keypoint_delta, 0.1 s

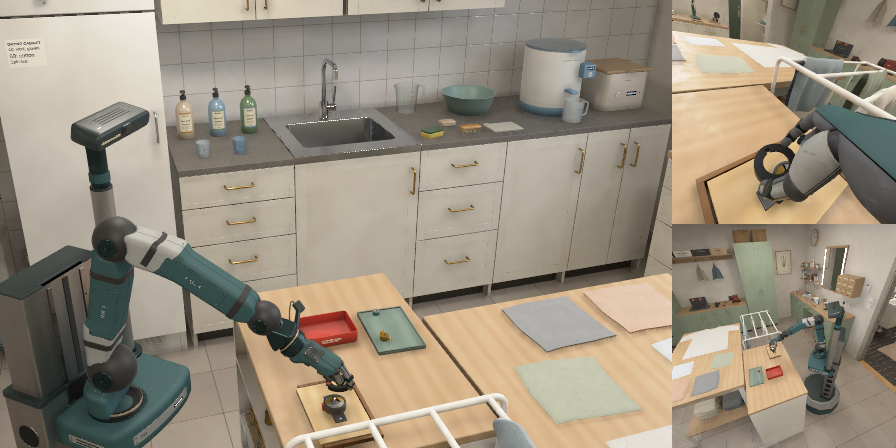R 7 1028 1351, 31 89 34, 78 -3 -63, 36, tips 15 12 124, 15 80 125, 6 44 66. Base. Camera 1104, 0 42 91, 100 0 0

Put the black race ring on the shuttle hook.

R491511480513500488488501505t501507500i500494500m500500500 B500500500
